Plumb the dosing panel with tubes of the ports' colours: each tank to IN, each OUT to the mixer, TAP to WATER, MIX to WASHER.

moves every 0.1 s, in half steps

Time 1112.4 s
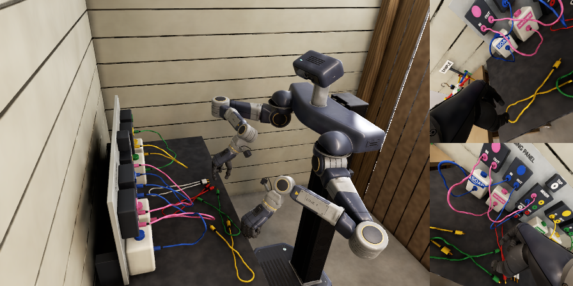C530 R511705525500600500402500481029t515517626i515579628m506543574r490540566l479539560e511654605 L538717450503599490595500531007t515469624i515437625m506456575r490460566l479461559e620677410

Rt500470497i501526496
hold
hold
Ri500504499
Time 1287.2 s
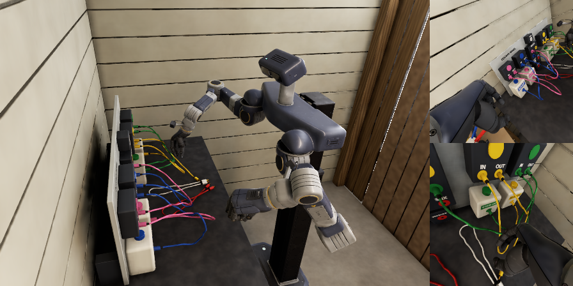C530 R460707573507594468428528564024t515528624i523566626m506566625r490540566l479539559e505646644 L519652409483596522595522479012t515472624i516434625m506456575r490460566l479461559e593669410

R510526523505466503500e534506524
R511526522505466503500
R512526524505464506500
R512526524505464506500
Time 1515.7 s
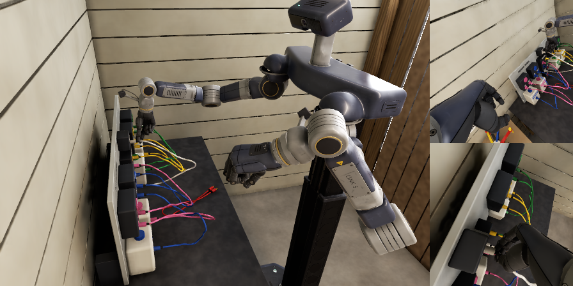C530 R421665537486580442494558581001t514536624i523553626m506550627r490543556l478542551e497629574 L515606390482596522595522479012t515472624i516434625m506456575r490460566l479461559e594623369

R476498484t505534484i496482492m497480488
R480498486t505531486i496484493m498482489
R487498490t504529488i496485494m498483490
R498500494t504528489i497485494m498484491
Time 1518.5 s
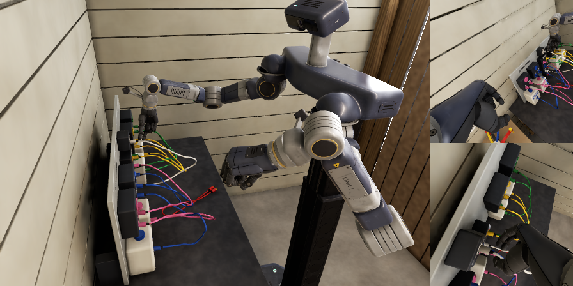C530 R423662539484579441492559580020t515529624i524564626m506564625r490541566l479539560e502631579 L514607389483596522595522479012t515472624i516434625m506456575r490460566l479461559e595623369

hold
hold
hold
R507498505
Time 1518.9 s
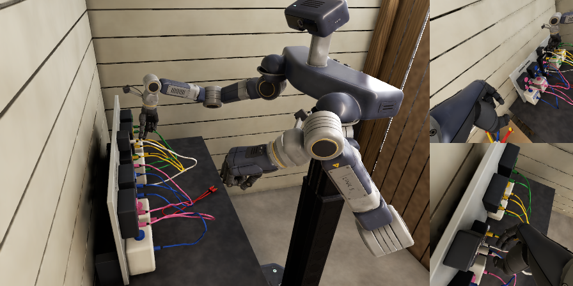C530 R424662540484579441492559580020t515529624i524564626m506564625r490541566l479539560e502631580 L513607389483596522595522479012t515472624i516434625m506456575r490460566l479461559e595623369

R516498513503496500500
R529504522509492498500e514500520
R540512529513486497500t500499500i500501500m500501500e519502526
R546526529517482496500e524510525
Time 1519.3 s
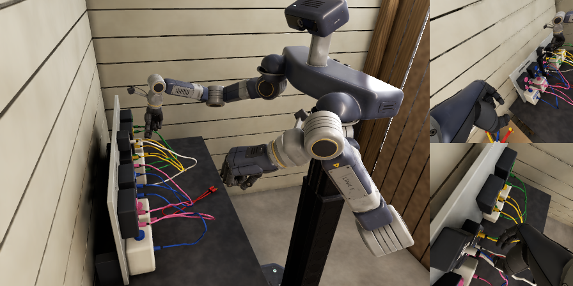C530 R429663544488582445488554583021t515529624i524564626m506564625r490541566l479539560e505632584 L513607389483596522595522479012t515472624i516434625m506456575r490460566l479461559e595623369

R552544527521478497500
R555558521524476498500
R560566515523476496500m500501500
R564570511521476497500e545534519
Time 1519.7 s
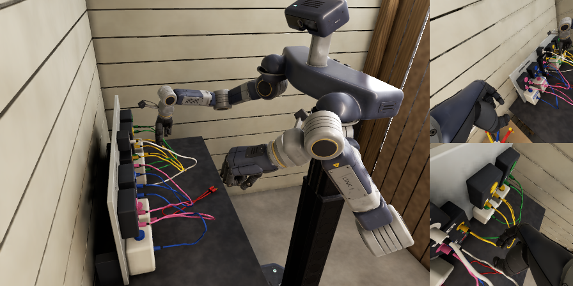C530 R443678549500592460472538588022t515528624i524565626m506566625r490541566l479539560e513638588 L513607389483596522595522479012t515472624i516434625m506456575r490460566l479461559e595623369

R572570510521478500500t500499500i500501500e552534521
R577566510520480502500e557534520
R580564510517482501500e561532519
R582560509517482501500e565528518
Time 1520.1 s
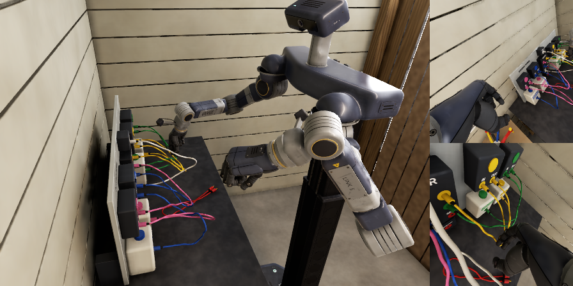C530 R460693552504596474458525587024t515528624i524566626m506566625r490541566l479539560e526646593 L514607389483596522595522479012t515472624i516434625m506456575r490460566l479461559e595623369

R584556509517484501500e567524517
R587554510515484503500e568518518
R589552511515484503500e568510521
R587550510515484503500e561500522
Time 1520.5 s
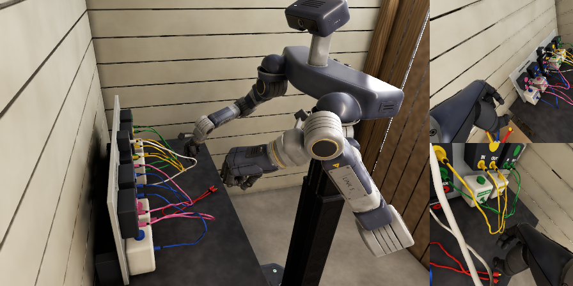C530 R479704554504599486447513584024t515528624i524566626m506566625r490541566l479539560e542650597 L514607389483596522595522479012t515472624i516434625m506456575r490460566l479461559e595623369

R584548509515484505500e551490522
R579546509514482504500
R570544505514484504500
R556542504511488504500
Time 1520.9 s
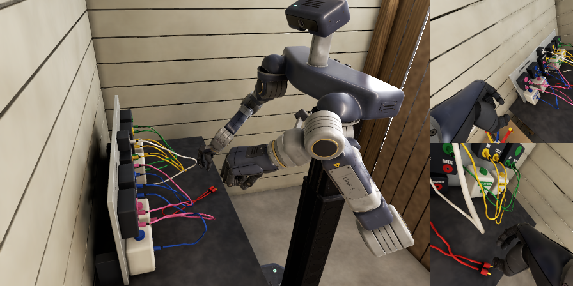C530 R493713556501600496438503578024t515528624i524566626m506566625r490541566l479539560e551647602 L514607389483596522595522479012t515472624i516434625m506456575r490460566l479461559e595623369

R542536503507492502500
R527526503504496499500e493494504
R514516501e484492503
R507508502e489494502
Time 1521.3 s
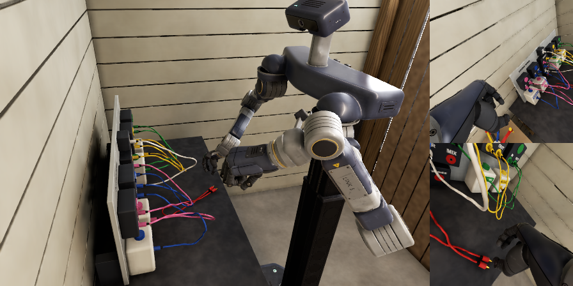C530 R499719556500600500435500576024t515528624i524566626m506566625r490541566l479539560e551646603 L514607389483596522595522479012t515472624i516434625m506456575r490460566l479461559e595623369

hold
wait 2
Rt500499500i500502500
Rt500490502i499512502m499493496
Rt499477502i496526502m499479476
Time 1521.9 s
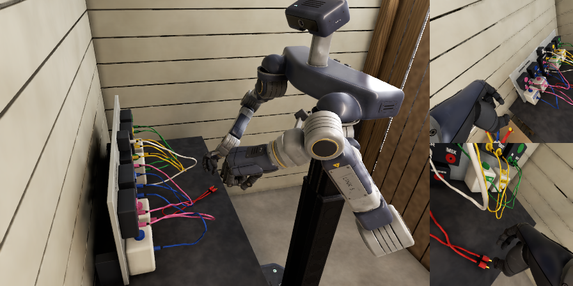C530 R500720556500600500435500576025t515527624i524567626m506566625r490541566l479539560e550645603 L514607389483596522595522479012t515472624i516434625m506456575r490460566l479461559e595623369

Rt500467500i493533499m500478460
Rt500470497i493527496m501487458
Ri495514496m501498477
Rm501499491
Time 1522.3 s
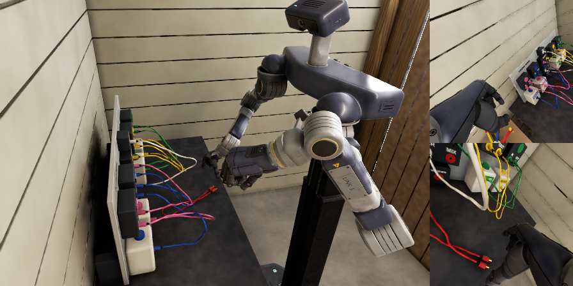C530 R499720556500600500435500576065t515493625i517603625m506543581r490541566l479539560e550645603 L513607389483596522595522479012t515472624i516434625m506456575r490460566l479461559e595623369

Rm500500495
hold
hold
R501508502e500510500 L503508503e500510500
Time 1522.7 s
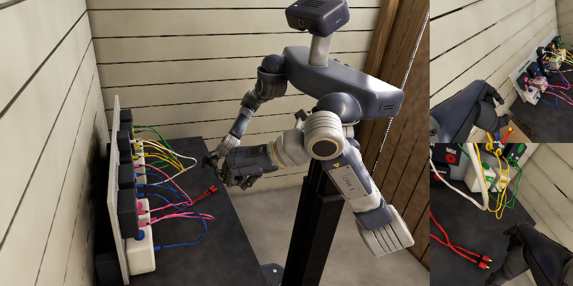C530 R500720556500600500435500576071t515488623i515604624m506543574r490541566l479539560e550645603 L514607389483596522595522479012t515472624i516434625m506456575r490460566l479461559e595623369

R501524502e500526500 L503524503e500526500
R501540502e499540498 L503540500e500540500
R501550502e500546497 L503550500e500550503
R502550499e500546497 L501548502e500548503
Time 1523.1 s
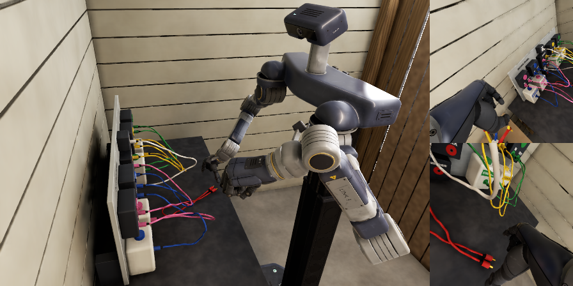C530 R499727556500600500435500576071t515488623i515604624m506543574r490541566l479539560e550653603 L514614389483596522595522479012t515472624i516434625m506456575r490460566l479461559e595632369

R503544500e499542498 L501542502e500544500
R501540502e500540500 L503540500e500540500
R501534502e500538500 L504534502e499536498
R501522502e500534503 L503522503e496526495
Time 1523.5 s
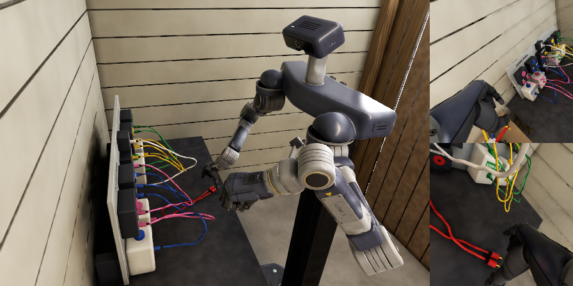C530 R499737556500600500435500576071t515488623i515604624m506543574r490541566l479539560e550662603 L514625389483596522595522479012t515472624i516434625m506456575r490460566l479461559e595641370

hold
R501500502
hold
hold
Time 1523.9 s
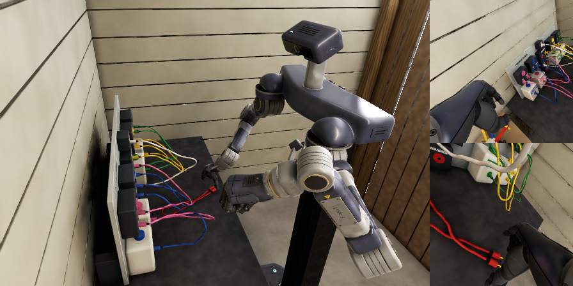C530 R499738556500600500435500576071t515488623i515604624m506543574r490541566l479539560e550664603 L513625389483596522595522479012t515472624i516434625m506456575r490460566l479461559e595642369

hold
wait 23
Rt500502501i499499501
R500502500
R500504497t500504501i500496501
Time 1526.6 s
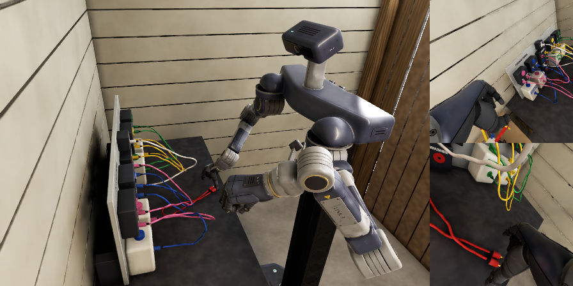C530 R499739556500600500435500576069t515490624i515603624m506543574r490541566l479539560e550664603 L513626389483596522595522479012t515472624i516434625m506456575r490460566l479461559e595642369

R499506496500498500500i500495502
R497508497t500505501i500495501
R496508495i500495501
R496508495501498502500t500505502i500494501m500500497r500500498l500501498
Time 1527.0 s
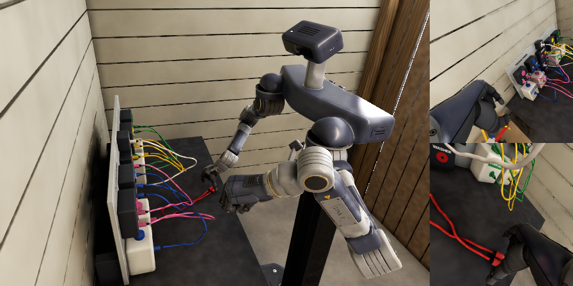C530 R498741555500600500434500575061t515494625i515596626m506543574r490541566l479539560e549666602 L513626389483596522595522479012t515472624i516434625m506456575r490460566l479461559e595642369

R496508495t500502500i500497500m501500500r500500501l501500500
R498508494498498501500t500505499i500498499m500500501
R498508494t500506499l500500501
R497508497500498500500t500506498i500498499
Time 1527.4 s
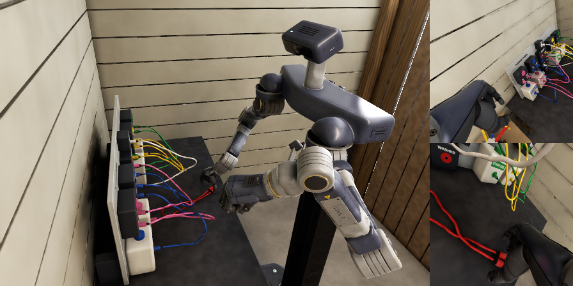C530 R497742553500600500433500574052t515501625i515593625m506543574r490541566l479539560e549667601 L513626389483596522595522479012t515472624i516434625m506456575r490460566l479461559e595642369

R496508495t500503499i500495497
R498508494500498500500t500504496i500494496
R498508494t500505493i500494493
R496508495500498500500i500496492
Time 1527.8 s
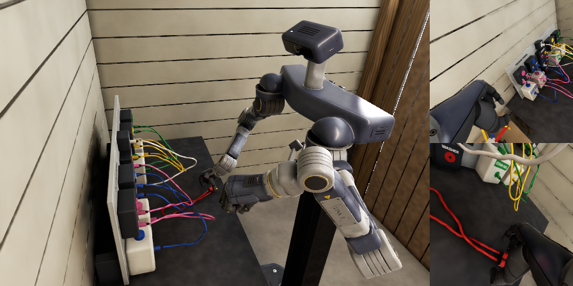C530 R496744552500600500432500573043t515507621i515586621m506543574r490541566l478539560e548668599 L513626389483596522595522479012t515472624i516434625m506456575r490460566l479461559e595642369

R496508495t500503494i500496492
R496508495500498500500t500503497i500499500r500500499
R496508495t500506497i500496500m500500498r500500498l501500498
R496508495498498501500t501505492i501496493m501500500r499500500l501500500
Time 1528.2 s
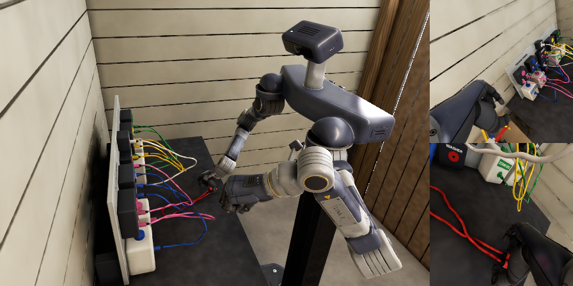C530 R495746551500600500431500572035t515513614i515581616m506544573r490541565l479539559e547669598 L513626389483596522595522479012t515472624i516434625m506456575r490460566l479461559e595642369

R498508494i500497493m500500501
R498508494500498500500t501504493i501495493m500500501r500500501l500500501
R496508495
R497508497500498500500t501504499i501496499
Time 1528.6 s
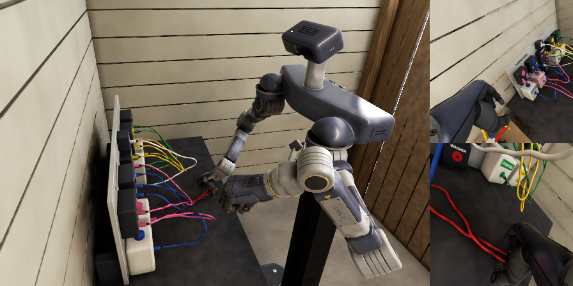C530 R494748550500600500430500571027t516517607i516576608m506543575r490541566l479539560e546671597 L514626389483596522595522479012t515472624i516434625m506456575r490460566l479461559e595642369

R497506497t500501500i500499500
R499504498t500503499i500497499m500500498r500500498l500500499
Rt499500500i500499500m500500499r500499500l500499500
Rt500502499i500497499m500500499r500500499l500500499
Rt500499500i500500501m500500501r500500501l500500501
Rt500502500i500497500m500500499r500500499l500500499
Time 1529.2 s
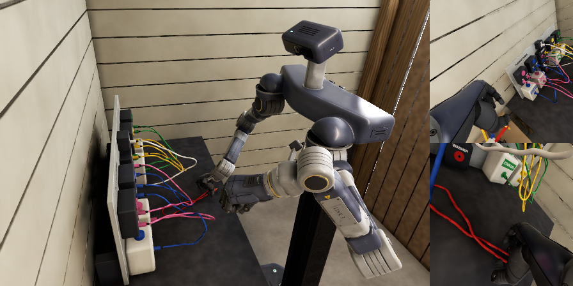C530 R494749549500600500430500571023t516520606i517572607m506544573r490540565l479539559e545671596 L513626389483596522595522479012t515472624i516434625m506456575r490460566l479461559e595642369

Rt500500501i500499500m500500501r500500501l500500501
R501504502t500502500i500497499m500500499r500500499l501500499
R501508502t501500500i500502500m500500501r500500501l500500501
R502512499
R502516499l500500501
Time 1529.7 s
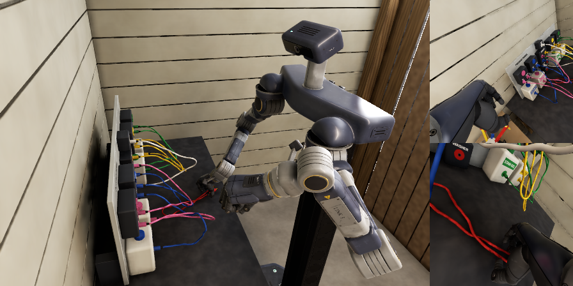C530 R493751549500600500430500571022t517521606i517572607m506543574r490540566l478539560e545672595 L513626389483596522595522479012t515472624i516434625m506456575r490460566l479461559e595642369

R501518502
R503518503
R501514502
R501508502
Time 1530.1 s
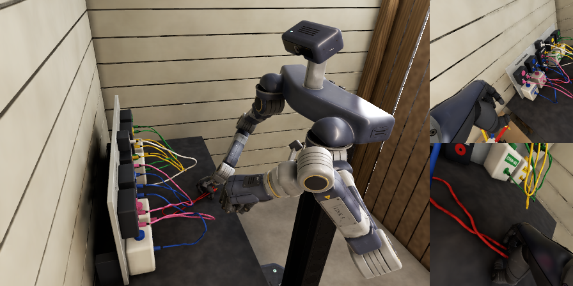C530 R494754549500600500430500571022t517521606i517573607m506544574r490540566l479539560e545673594 L513626389483596522595522479012t515472624i516434625m506456575r490460566l479461559e595642369

hold
hold
R500504500t500504500i500497501
Ri500496501
hold
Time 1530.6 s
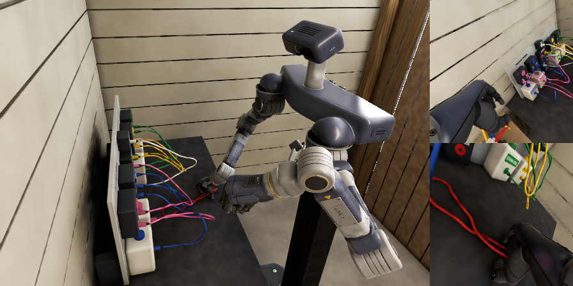C530 R493755549500600500430500571019t517523606i517571607m506544574r490540566l479539560e545673594 L514626389483596522595522479012t515472624i516434625m506456575r490460566l479461559e595642369

R503504500t500503501i500496501
Ri500496501
Ri500496501
Rt501503500i501496501
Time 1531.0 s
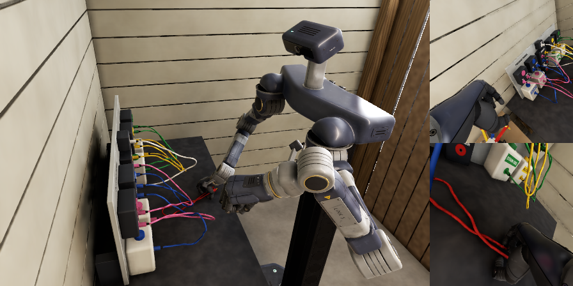C530 R493754549500600500430500571015t517526606i517566607m506544574r490540566l479539560e545673594 L514626389483596522595522479012t515472624i516434625m506456575r490460566l479461559e595642369

Rt501503500i501496501
Rt501504500i501496501
Ri500496500
Rt500503500i500496500
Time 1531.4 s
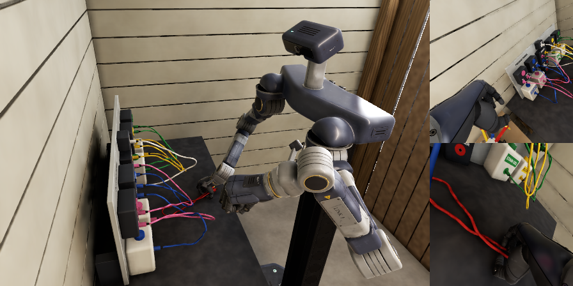C530 R493754549500600500430500571009t517529606i518562607m506544574r490540566l479539560e545673594 L514626389483596522595522479012t515472624i516434625m506456575r490460566l479461559e595642369

Rt500503500i500496500
Rt500503500i500496501
Rt500504500i500496501
Ri500496501
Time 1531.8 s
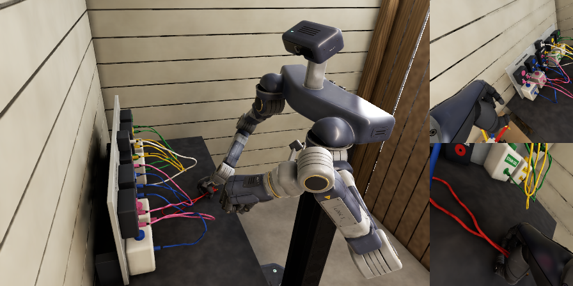C530 R493754549500600500430500571004t517533606i518559607m506543574r490540566l479539560e545673594 L514626389483596522595522479012t515472624i516434625m506456575r490460566l479461559e595642369

Rt500504500i500496500
Ri500496500
Rt500504500i500495500
Rt500502500i500497500
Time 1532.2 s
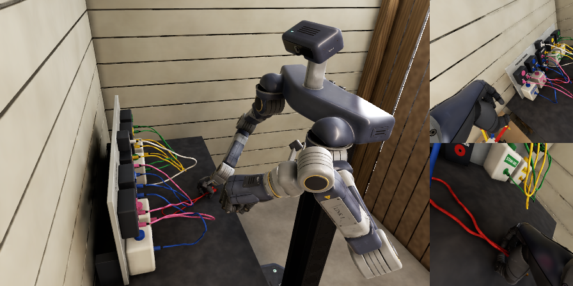C530 R493754549499600500430499571001t517535607i518558608m506543574r490540566l479539560e545673594 L514626389483596522595522479012t515472624i516434625m506456575r490460566l479461559e595642369

Rt501502499i501497499r500500499l500500499
Rt501504498i501495498m500500497r500500497l501500497
hold
Rm500500497r500500497
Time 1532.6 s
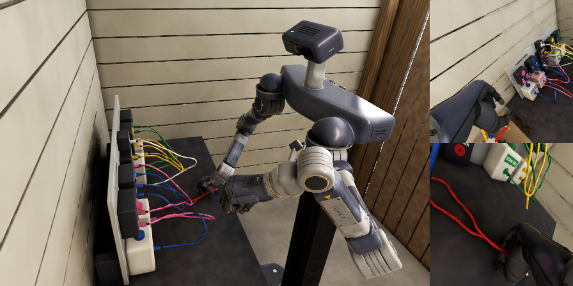C530 R493754549499600500430499571001t517535606i519558608m506544572r490540564l479539557e545673594 L514626389483596522595522479012t515472624i516434625m506456575r490460566l479461559e595642369

Rm500500497r500500497l500500497
Rm500500497
Rm500500497r500500497
Rm500500497r500500497l500501498
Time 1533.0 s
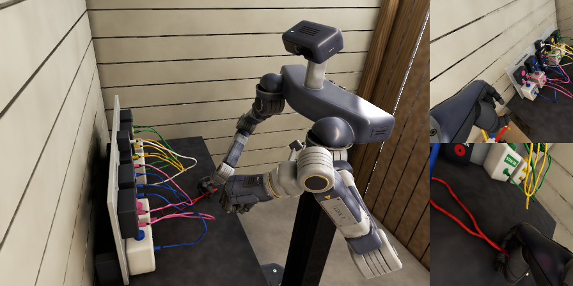C530 R493754549499600500430499571001t517535606i519558608m506544568r491540561l479539555e545673594 L514626389483596522595522479012t515472624i516434625m506456575r490460566l479461559e595642369

Rm500500497
Rr499501498
Rm500501498l500501499
R504502499
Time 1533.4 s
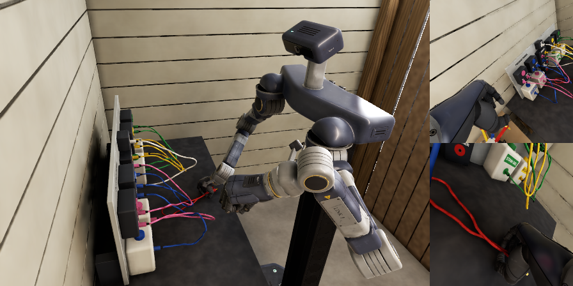C530 R493754549499600500430499571001t517535606i519558608m506544565r490541558l478541553e545673594 L514626389483596522595522479012t515472624i516434625m506456575r490460566l479461559e595642369

R504500502499498498500r500502499l500501499
R503498510500496500500
R504496517500494500500
R505496530500490500500t501504498
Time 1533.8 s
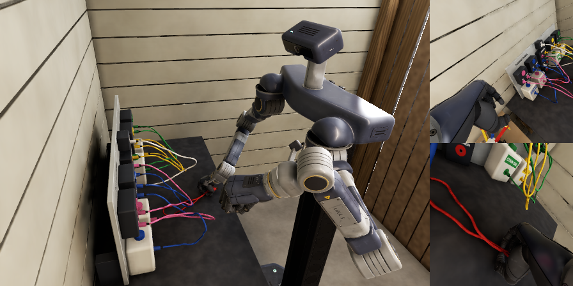C530 R494754551500600500427500568002t517534607i519557608m506545564r490542557l478541552e546671596 L513626389483596522595522479012t515472624i516434625m506456575r490460566l479461559e595642369

R505498540500488500500
R503498547500486500500
R505498551500484500500
R508498559500486500500e547468531
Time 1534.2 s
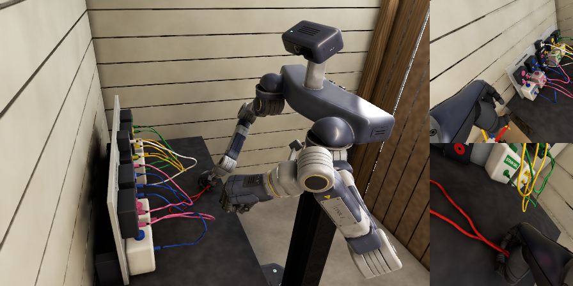C530 R494754562500600501420499560002t517534607i519557608m506545564r490542557l478541552e547662604 L513626389483596522595522479012t515472624i516434625m506456575r490460566l479461559e595642369

R509500563499488498500e579482522
R509500569498490501500e575480517
R507498573498490501500e558470519
R508498574500490500500e543464519
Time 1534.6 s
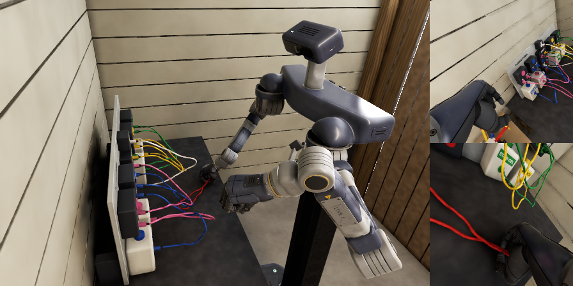C530 R496754577500600500415500553002t517534606i519557608m506545564r490542557l478541552e563657608 L514626389483596522595522479012t515472624i516434625m506456575r490460566l479461559e595642369

R505498577500490500500e528460518
R503500577500490500500e513458518
R500500577500492500500e504460517 L503500500
R497500576500494500500e502464514
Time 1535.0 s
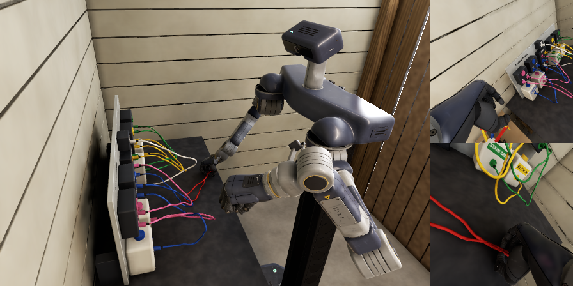C530 R496754592500600500412500547002t517534606i519557608m506545564r490542557l478541552e566648612 L513626389483596522595522479012t515472624i516434625m506456575r490460566l479461559e594642369

R495498578500496500500e499468511
R495498578500496500500e499474508
R494498576501496502500e498480507
R494498576501496502500
